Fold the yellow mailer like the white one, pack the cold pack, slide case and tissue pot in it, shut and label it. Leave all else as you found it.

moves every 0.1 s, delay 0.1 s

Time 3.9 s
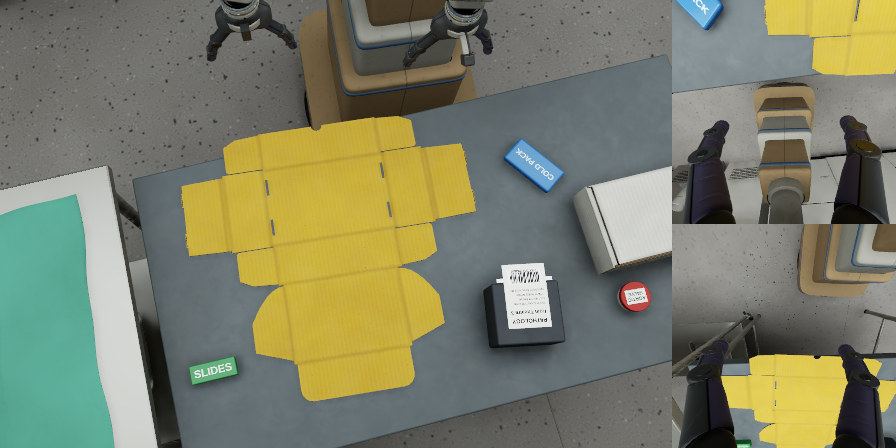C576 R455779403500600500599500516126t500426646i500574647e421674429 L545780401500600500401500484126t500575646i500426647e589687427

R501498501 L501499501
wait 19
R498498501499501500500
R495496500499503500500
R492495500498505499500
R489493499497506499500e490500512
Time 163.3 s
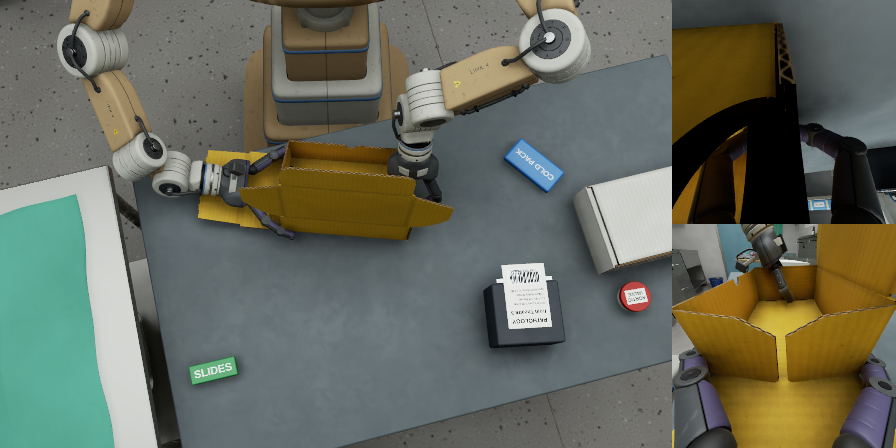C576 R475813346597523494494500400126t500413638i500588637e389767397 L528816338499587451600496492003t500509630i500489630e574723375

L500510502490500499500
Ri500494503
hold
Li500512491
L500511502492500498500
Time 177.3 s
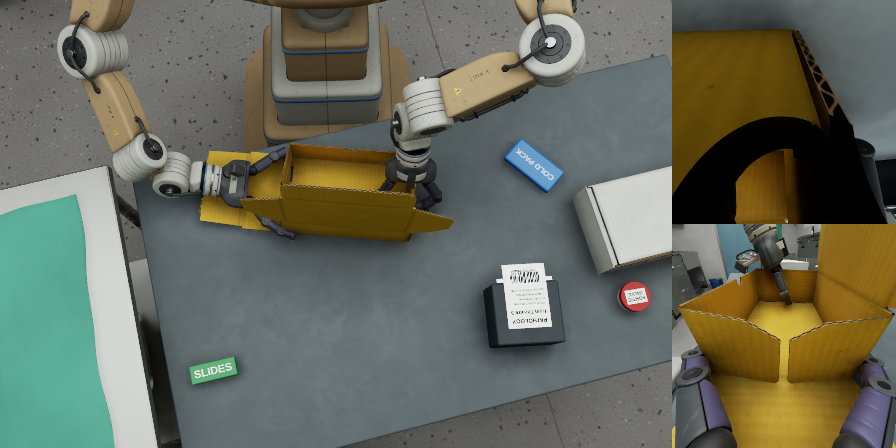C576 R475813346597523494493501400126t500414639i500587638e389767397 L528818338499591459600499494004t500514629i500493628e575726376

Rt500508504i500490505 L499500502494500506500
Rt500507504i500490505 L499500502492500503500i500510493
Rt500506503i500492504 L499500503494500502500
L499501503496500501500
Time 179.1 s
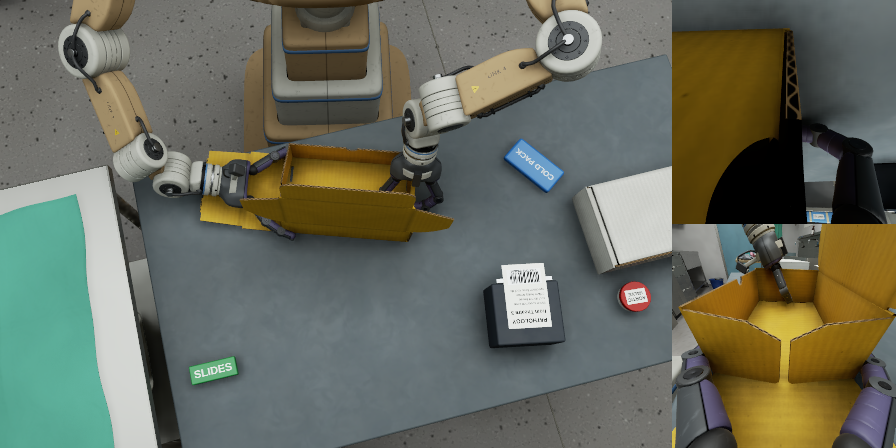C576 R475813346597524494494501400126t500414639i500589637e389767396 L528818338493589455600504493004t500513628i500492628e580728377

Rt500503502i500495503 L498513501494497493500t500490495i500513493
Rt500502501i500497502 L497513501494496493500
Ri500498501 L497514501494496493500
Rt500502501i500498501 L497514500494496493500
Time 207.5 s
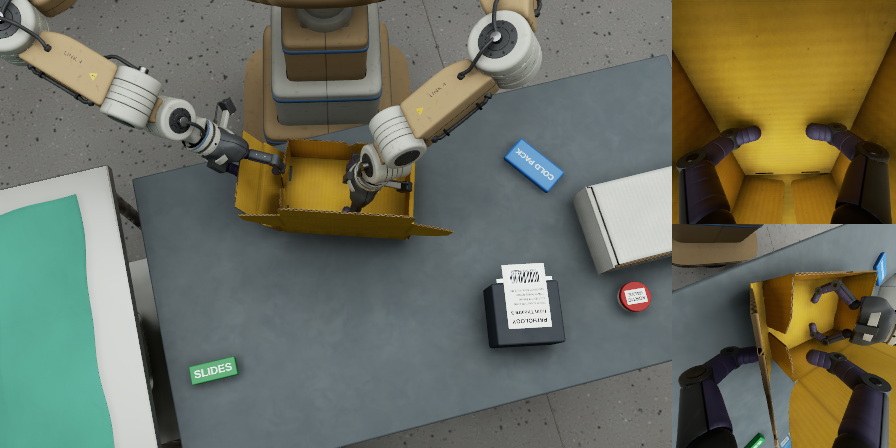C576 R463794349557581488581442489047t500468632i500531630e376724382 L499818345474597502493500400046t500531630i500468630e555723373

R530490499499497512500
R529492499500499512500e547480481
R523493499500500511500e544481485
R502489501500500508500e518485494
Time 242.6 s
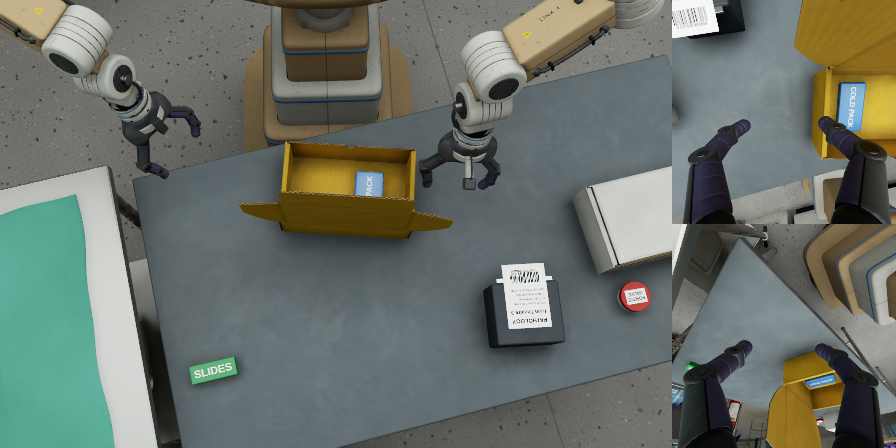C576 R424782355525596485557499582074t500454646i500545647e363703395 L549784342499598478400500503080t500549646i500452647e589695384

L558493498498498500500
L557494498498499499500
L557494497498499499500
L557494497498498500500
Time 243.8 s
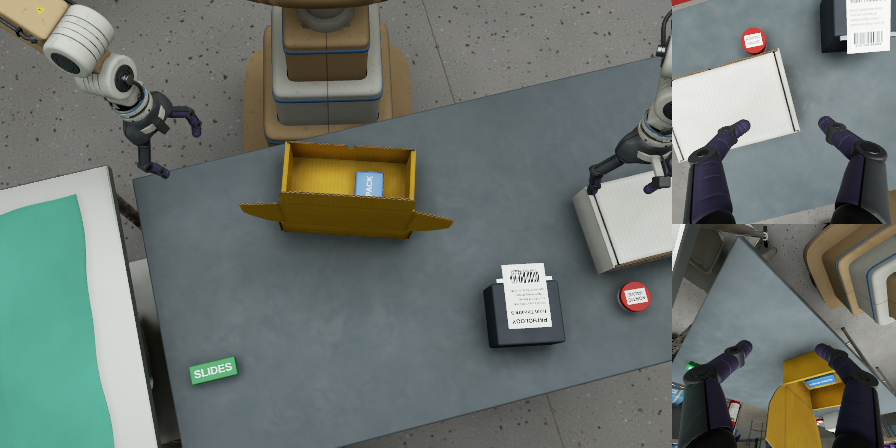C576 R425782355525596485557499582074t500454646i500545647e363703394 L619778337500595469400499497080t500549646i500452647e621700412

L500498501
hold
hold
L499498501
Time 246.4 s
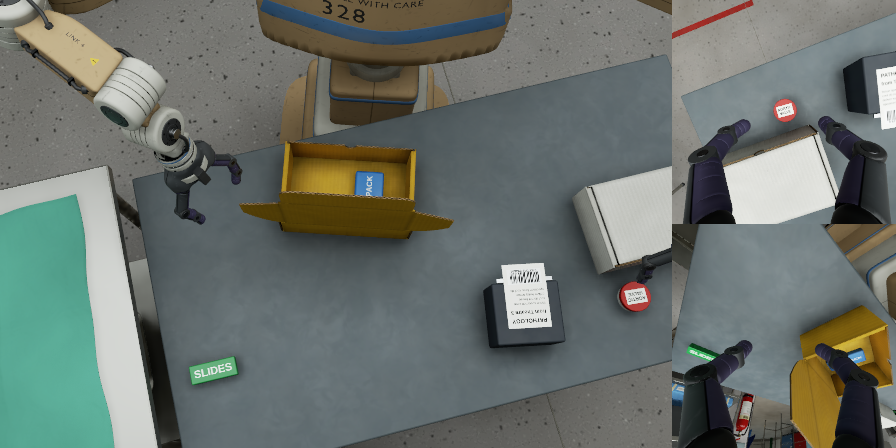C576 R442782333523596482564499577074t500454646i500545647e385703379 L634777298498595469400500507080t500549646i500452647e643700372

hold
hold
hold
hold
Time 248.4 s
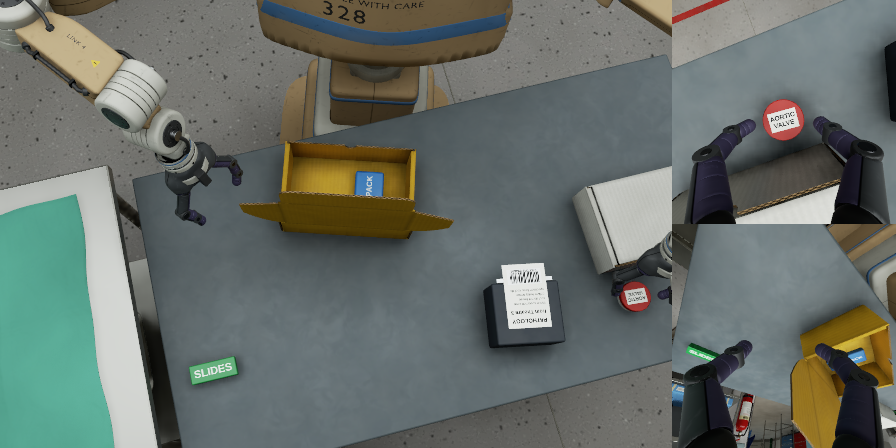C576 R443782333523596482564499577074t500454646i500545647e385703378 L633808297498595470400500506064t500541646i500460646e641713367

L499512500
L500508501
hold
hold
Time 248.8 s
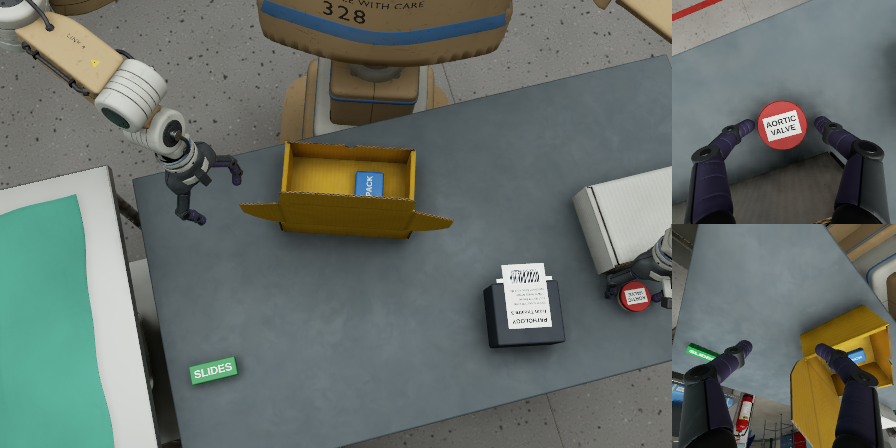C576 R443782333523596482564499577074t500454646i500545647e385703378 L633814296498595469400500506070t500544646i500457647e640717365

L499498501
hold
Lt500495500i500505500
hold
Lt500495500i500505500
Lt500495500i500505500
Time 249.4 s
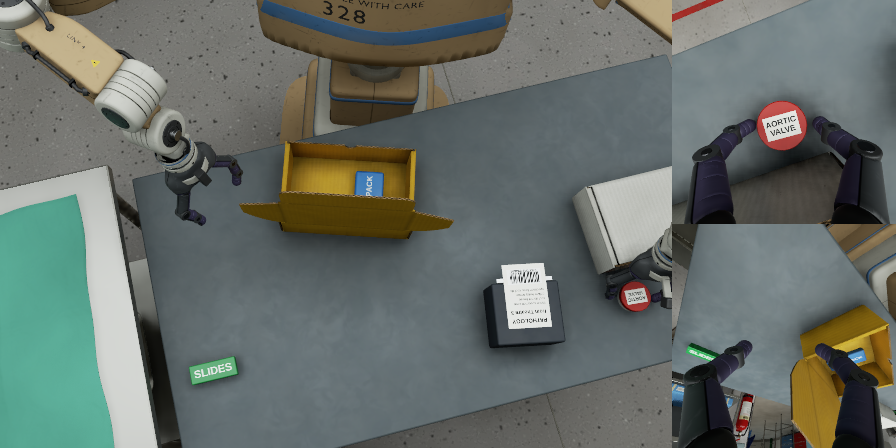C576 R442782333523596482564499577074t500454646i500545647e385703378 L633814296498595469400500506063t500540646i500461647e640717365

Lt500495500i500505500
Lt500495500i500505500
Lt500495500i500505500
Lt500495500i500505500
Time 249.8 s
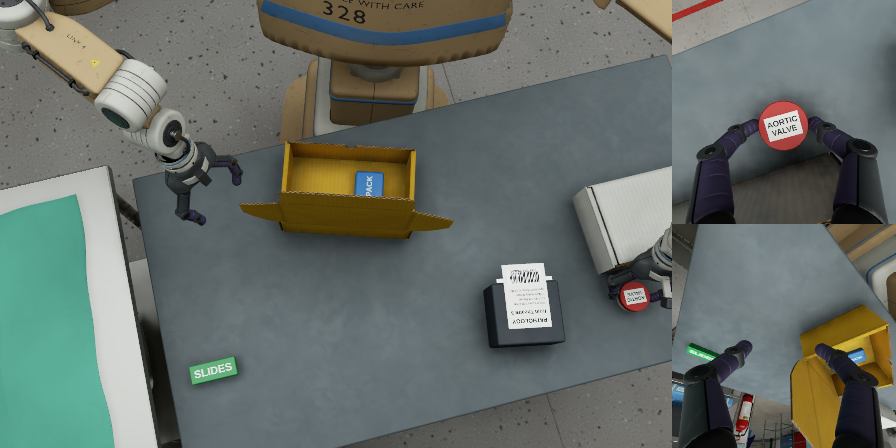C576 R443782333523596482564499577074t500454646i500545647e385703378 L633814296498595469400500506053t500535646i500465647e640717365

Lt500497499i500505499
Lt500494499i500511498
Lt500490498i500518496
Lt500489498
Lt500487497i500517496
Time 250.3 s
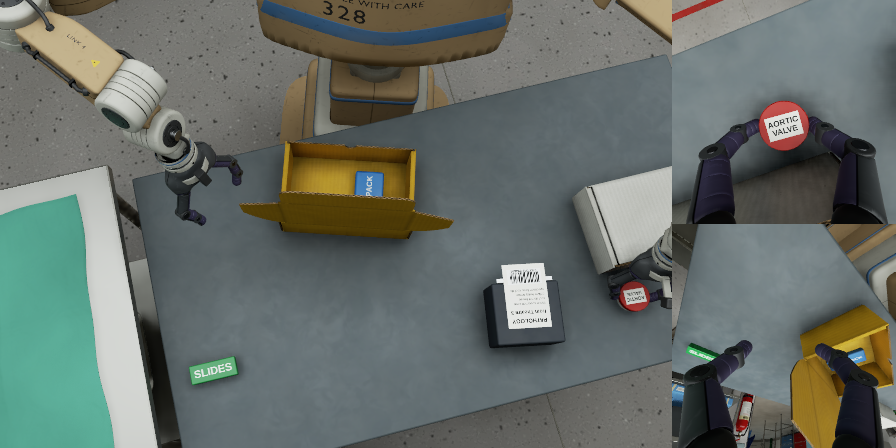C576 R443782333523596482564499577074t500454646i500545647e385703378 L633814296498595469400500506049t500534646i500468646e640717365

hold
hold
Li500517496
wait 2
L500496501
L500488501
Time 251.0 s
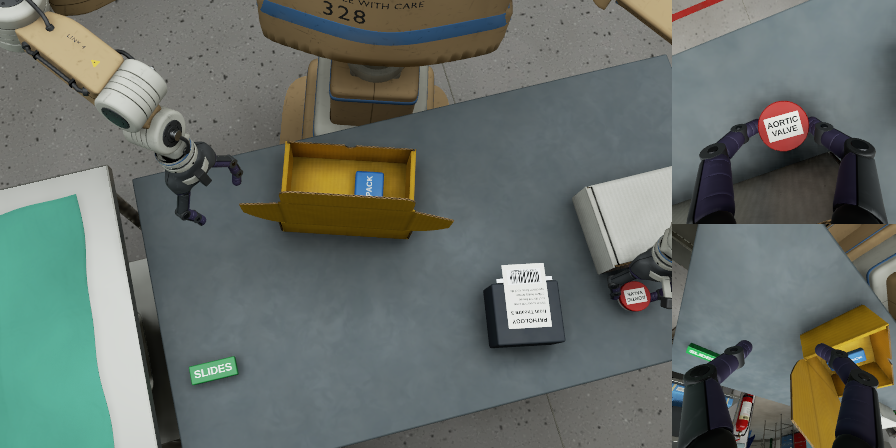C576 R443782333523596482564499577074t500454646i500545647e385703378 L633814296498595469400500506048t500533646i500468646e640717365

L499481501
L499479502
L499481502
L500487501
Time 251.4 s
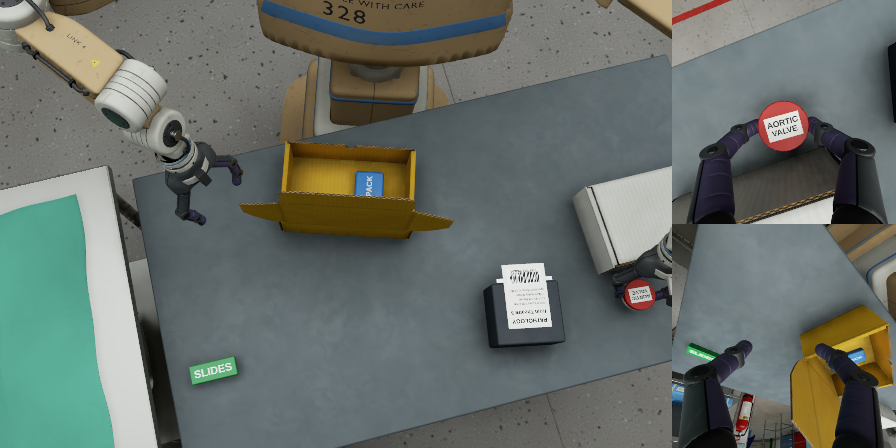C576 R443782333523596482564499577074t500454646i500545647e385703378 L633808296498595469400500506048t500533646i500468646e641714366

hold
hold
hold
L499486502
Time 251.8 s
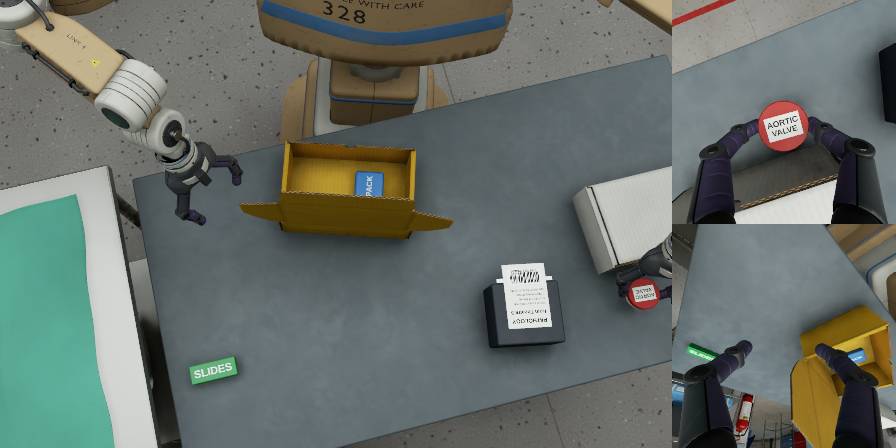C576 R443782333523596482564499577074t500454646i500545647e385703378 L633805296498595469400500506048t500533646i500468646e641713367

L498472502500501500500
L494459504500502500500e501479505
L488455508501503500500
L475464518501505499500
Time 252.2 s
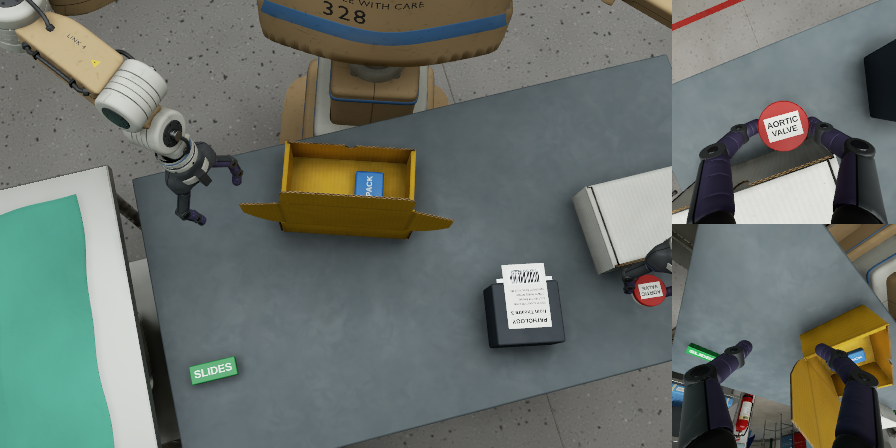C576 R443782333523596482564499577074t500454646i500545647e385703378 L631793297497595469400500509048t500533646i500468646e643705370

L461479527501507500500
L451491532501508500500
L446497535501509500500
L444499536501510500500
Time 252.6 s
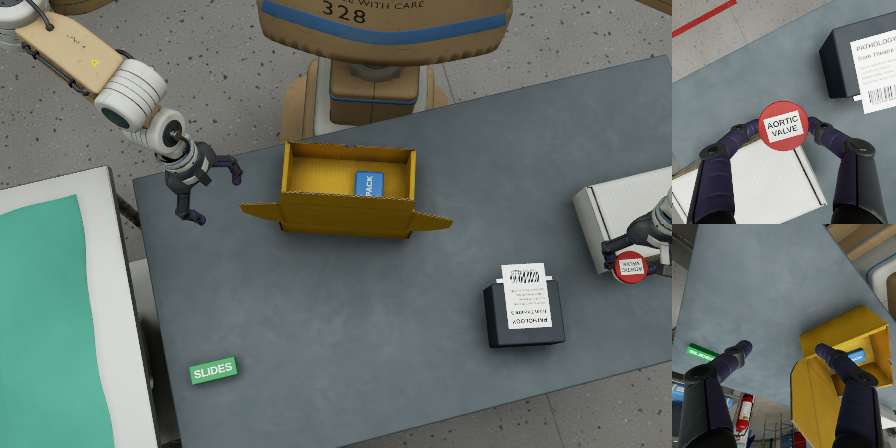C576 R443782333523596482564499577074t500454646i500545647e385703378 L617785307495595470401501517048t500533646i500468646e645703373

L442500539501510500500e489492487
L443500538501510501500e484489482
L443500537502511501500
L442500536502511501500
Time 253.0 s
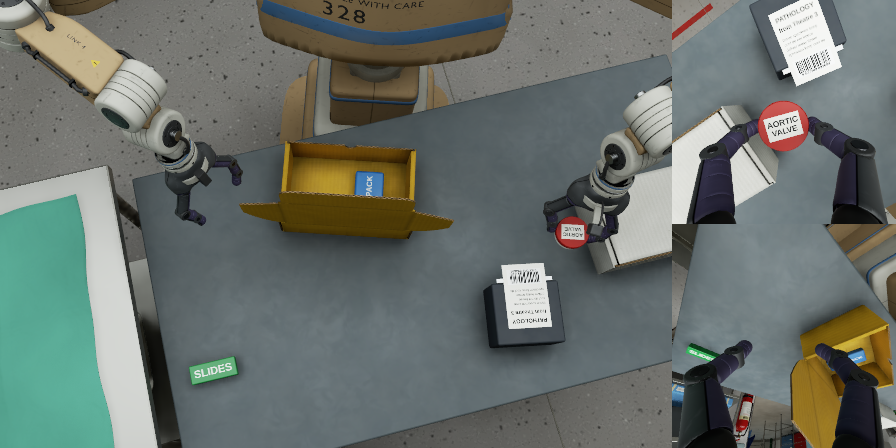C576 R442782333523596482564499577074t500454646i500545647e385703378 L590785324491595471406501533048t500533646i500468646e638699366

L441500533501511501500
L439500526501511501500
L437501520501512501500e440487465
L434500515500513501500e435491469
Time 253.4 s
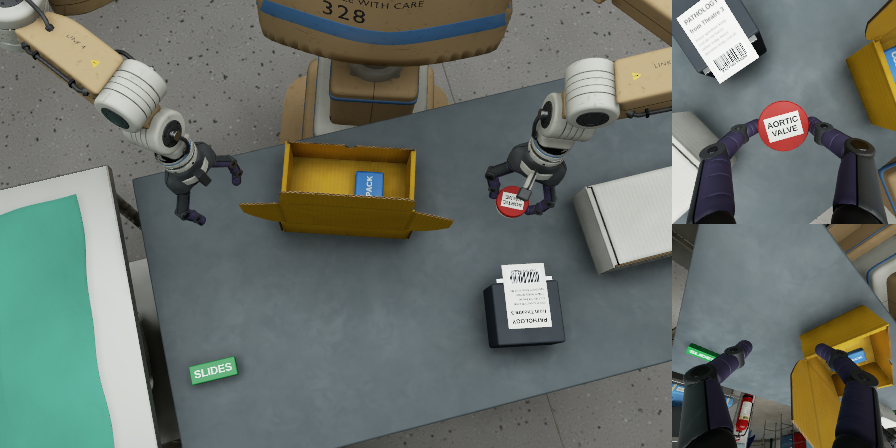C576 R442782333523596482564499577074t500454646i500545647e385703378 L564786336487596474412501548048t500533646i500468646e617693351

L435500512500512501500e437497476
L435500512500512501500e437500483
L435500511500512501500e439501490
L436500511499512502500e443504495
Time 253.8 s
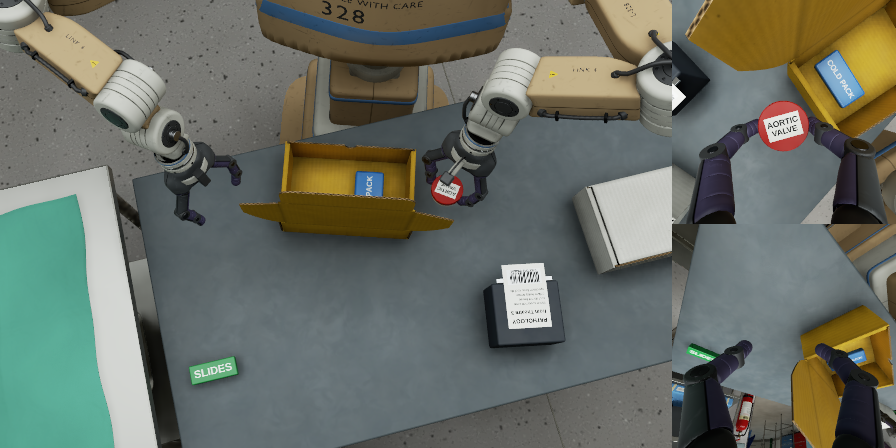C576 R442782333523596482564499577074t500454646i500545647e385703378 L540787340483596477421501561048t500533646i500468646e596692344

L440503510499511502500e449508498
L453513508499509501500
L468524506499506501500
L484533503499504501500
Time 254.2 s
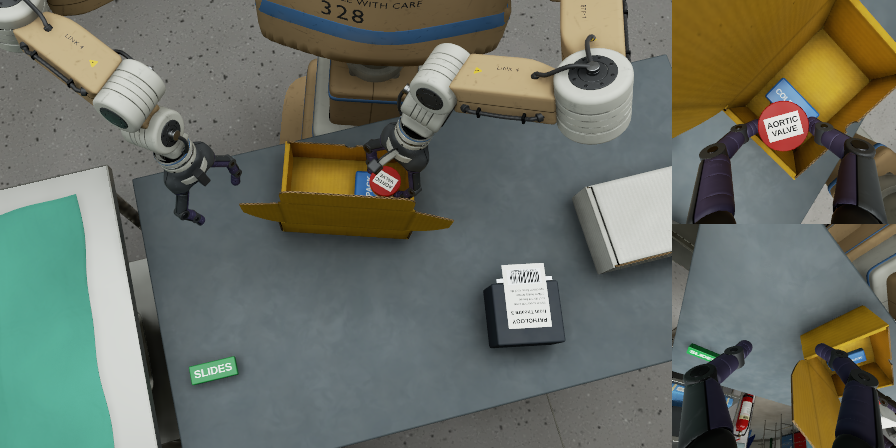C576 R442782333523596482564499577074t500454646i500545647e385703378 L512791344478595479432501574048t500533646i500468646e569698342

L496537501
L501533500
L502524501500500501500
L502515501
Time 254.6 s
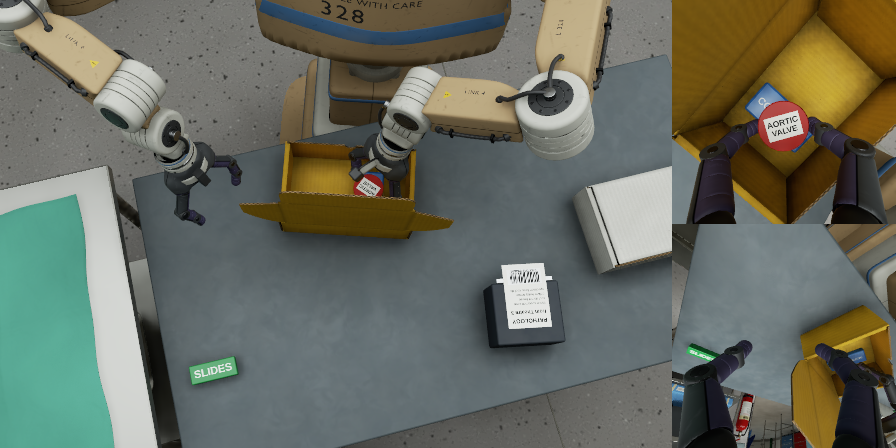C576 R442782333523596482564499577074t500454646i500545647e385703378 L509804344478595480434501575048t500533646i500468646e566707341

L501509501
L501503500
hold
hold
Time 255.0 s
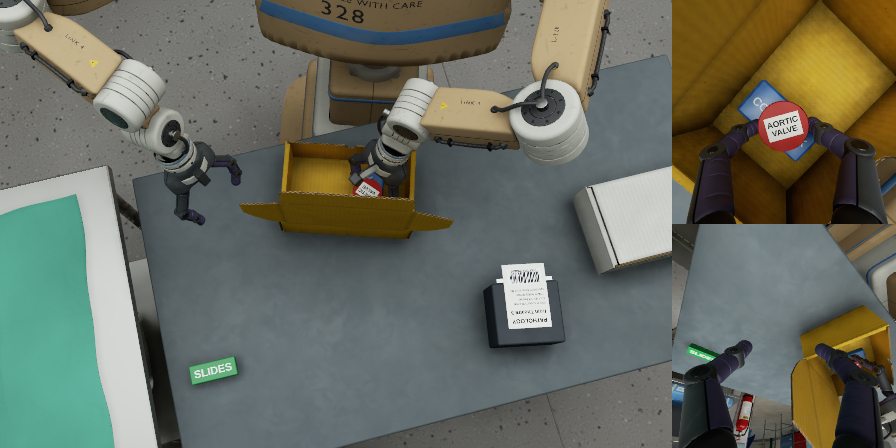C576 R442782333523596482564499577074t500454646i500545647e385703378 L509809344477595480434500575048t500533646i500468646e566711341

hold
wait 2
L503499501
hold
hold
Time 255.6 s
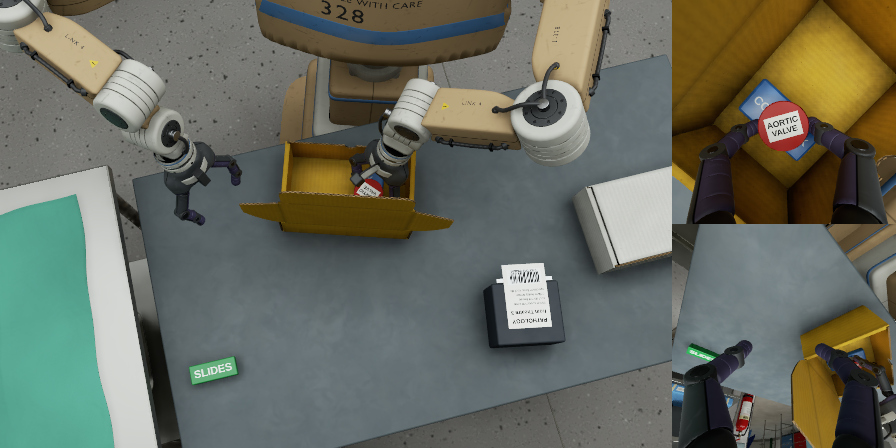C576 R442782333523596482564499577074t500454646i500545647e385703378 L510809344477595480434500575048t500533646i500468646e566711341

hold
Lt500494499i500509499
Lt500501500i500501500
Lt500502500i500498500
Lt500504500i500496500
Lt500506500i500493500
Lt500506500i500493500
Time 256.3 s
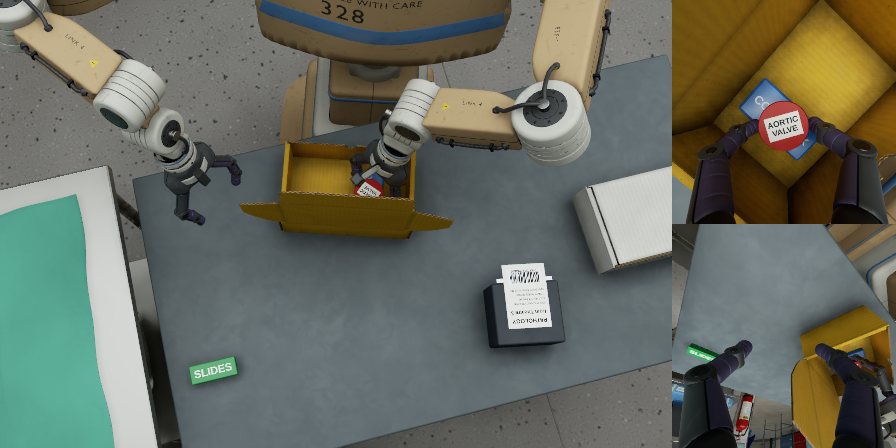C576 R442782333523596482564499577074t500454646i500545647e385703378 L510809344477595480434500575054t500536646i500465647e566711341

Lt500504500i500496500
L501499501t500501500
L501498501
L501497501
L501489501
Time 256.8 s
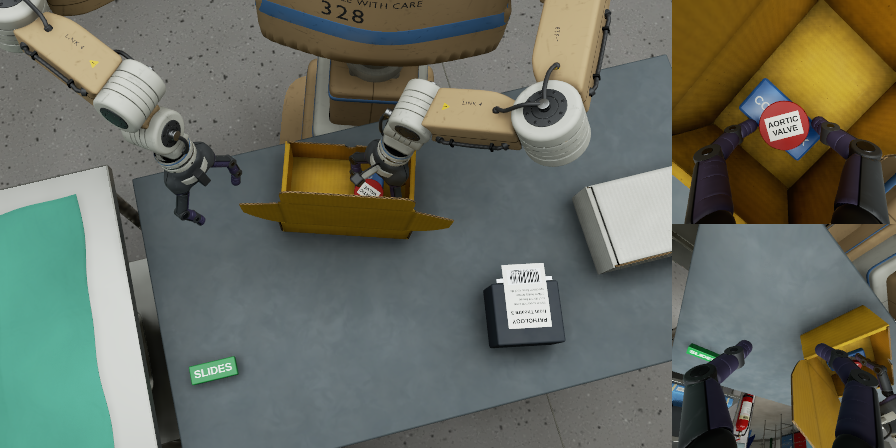C576 R442782333523596482564499577074t500454646i500545647e385703378 L510809344477595480434500575063t500541646i500460647e566711341

L501478501
L501465501
L501453501
L501451501
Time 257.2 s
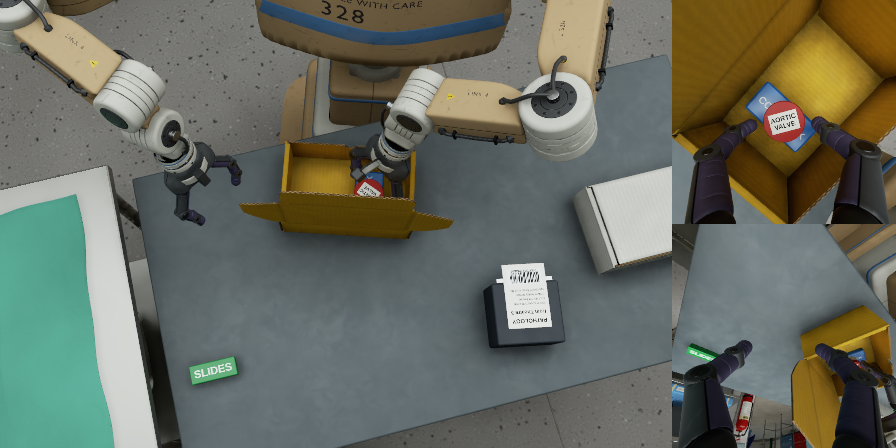C576 R442782333523596482564499577074t500454646i500545647e385703378 L510801344477595480434500575063t500541646i500460647e568705341

L501459502
L501473501
L501487501
hold
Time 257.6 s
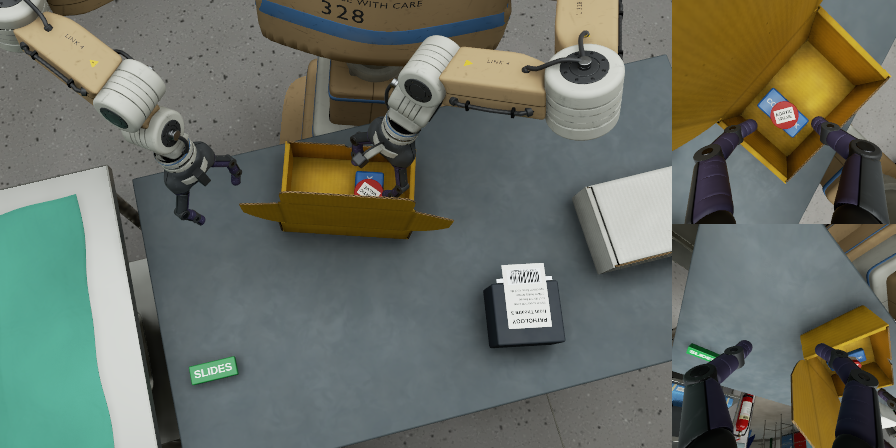C576 R442782333523596482564499577074t500454646i500545647e385703378 L510783344477595480434500575063t500541646i500460647e571692344

hold
hold
hold
R496499499500499501500t500505500i500495500 L511498498502493502500e511498499
R490500497500497502500 L523497494505486503500
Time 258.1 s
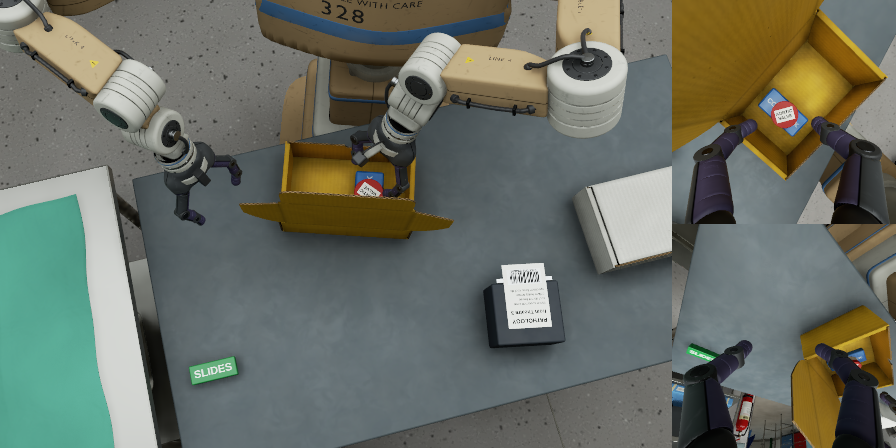C576 R442782333523596482564499577074t500454646i500545647e385703378 L510783344477595480433500574063t500541646i500460647e571692344

R483501494501496503500i500495500 L538495490508478505500
R478502491502495504500t500501500i500498500 L548494487510471506500
R476502489501494505500t500507499i500490499 L553493485511468507500
R474502490501494505500t500502500i500498500 L554493485512467506500
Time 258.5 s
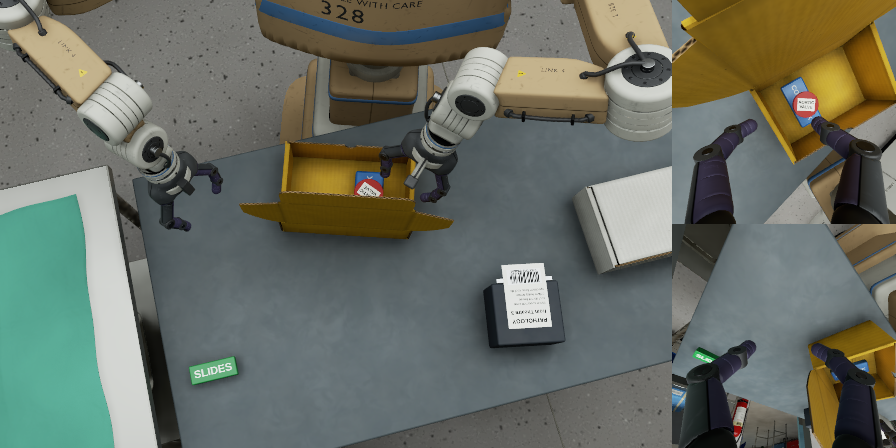C576 R434784330520597486559500581065t500459646i500540647e385703379 L527781339476596483412486545063t500541646i500460647e589692343

R473502490501494505500t500507499i500489499 L555493486513466506500
R473502490501494505500t500499500i500503500 L554494485513466505500
R474503490501494505500 L550495485513466504500e546504522
R473503489502494505500 L543495485513465504500
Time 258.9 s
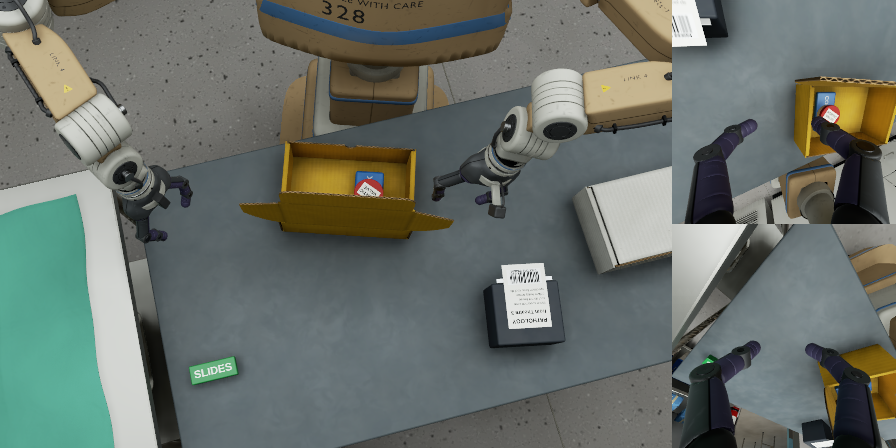C576 R421785325515598489551502586054t500464646i500534646e385703378 L550779333474596489404473493063t500541646i500460647e616695349

R473502489502494505500 L524497487512466503500
R474502490502494504500 L506500488512467503500
R473503489501494504500 L494502488513466503500
R473503490501494505500 L488503489513467502500
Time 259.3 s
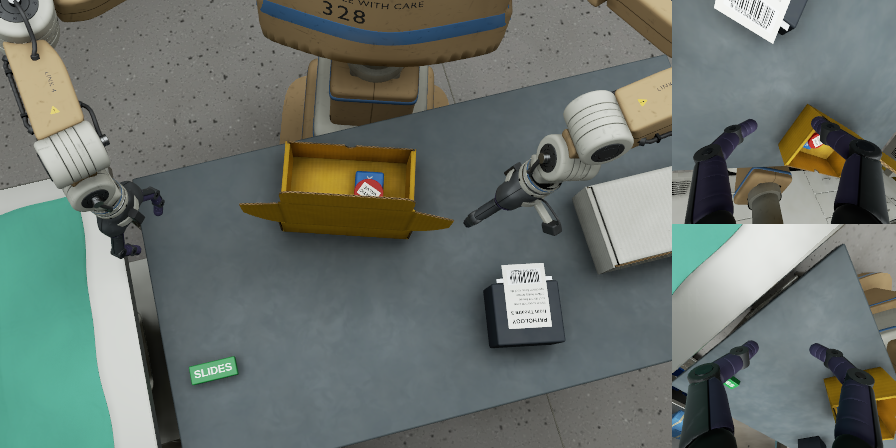C576 R410787320510599494542501591060t500462646i500538646e388703375 L558779327473596494423475442063t500541646i500460647e625697354

R473503490502493505500 L487504490513466502500
R474502490502493504500e517496483 L487504490513466502500
R475502490502494504500e518500482 L487503490512466501500
R476501490502494504500e518505482 L487503491512469501500
